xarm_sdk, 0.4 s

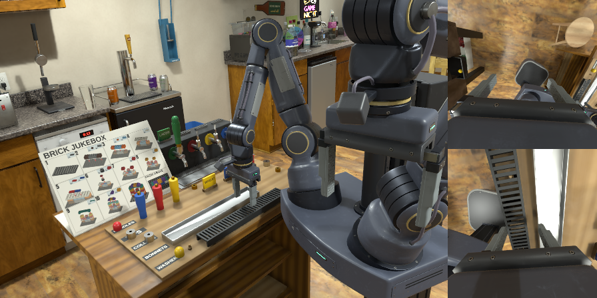R 235 -279 73, 0 -1 -100, 30 -95 1, 68. L 331 370 429, 0 0 -100, 42 -91 0, 110. Base. Camera 631 677 674, -31 -87 -38, -93 36 -8
right.set_servo_cartesian([234.7, -279.3, 72.6, 179.6, 0.3, 17.5])
right.set_gripper_position(522)
left.set_servo_cartesian([330.6, 370.1, 428.6, 179.9, 0.2, 25.1])
left.set_gripper_position(850)
base.move(0.0, 0.0, 0.0)

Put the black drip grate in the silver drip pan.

right.set_servo_cartesian([247.0, -257.7, 58.4, 179.9, 0.1, 21.0])
left.set_servo_cartesian([331.1, 370.1, 428.4, 179.9, 0.2, 25.1])
